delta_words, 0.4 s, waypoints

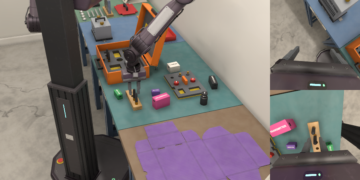R -32 945 1363, 0 100 0, -98 0 -21, 28. L -474 847 1944, 14 94 31, 91 0 -42, 110. Base. Camera 1817, -2 57 82, 100 3 0

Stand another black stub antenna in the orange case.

R down 18 near 1 ccw 1 L left 1 down 1 away 1 tipnear 1 B499500500
